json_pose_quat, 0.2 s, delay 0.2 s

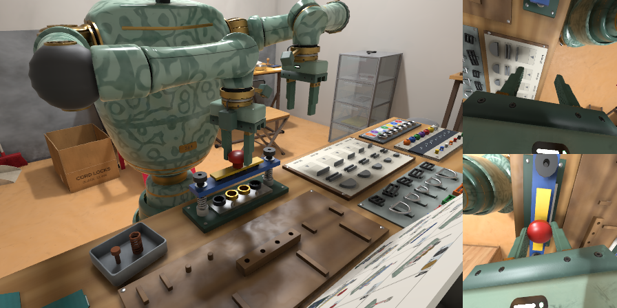R 409 -17 921, 0 0 -100, 96 29 0, 42. L 386 219 982, 1 0 -100, -100 3 -1, 60. Base. Camera 857 -382 1199, -71 55 -43, 62 78 -2
{"right": {"position": [0.409, -0.017, 0.921], "rotation": [0.000, -0.595, -0.804, 0.002], "gripper": 0.042}, "left": {"position": [0.386, 0.219, 0.982], "rotation": [0.003, -0.696, 0.718, -0.001], "gripper": 0.060}, "base": [0.000, 0.000, 0.000]}

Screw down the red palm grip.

{"right": {"position": [0.409, -0.016, 0.921], "rotation": [0.000, -0.734, -0.680, 0.003], "gripper": 0.054}, "left": {"rotation": [0.003, -0.696, 0.718, -0.002]}}
